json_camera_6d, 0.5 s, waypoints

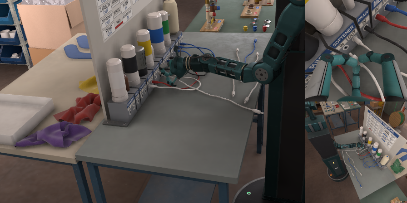R 64 -115 1786, -47 35 81, 84 45 30, 6, tips 0 -6 129, 13 8 136, -12 7 137. Base. Camera 850, -12 -86 -50
{"arm": {"position": [0.064, -0.115, 1.786], "rotation": [0.261, -0.822, 0.507, 0.841, 0.451, 0.299], "gripper": 0.006, "thumb": [0.000, -0.006, 0.129], "index": [0.013, 0.008, 0.136], "middle": [-0.012, 0.007, 0.137]}, "base": [0.000, 0.000, 0.000]}

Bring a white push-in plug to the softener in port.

{"arm": {"position": [0.051, -0.108, 1.799], "rotation": [0.252, -0.832, 0.494, 0.853, 0.433, 0.293], "gripper": 0.000, "thumb": [0.000, -0.005, 0.131], "index": [-0.002, 0.000, 0.125], "middle": [0.002, -0.001, 0.125]}, "base": [0.000, 0.000, 0.000]}
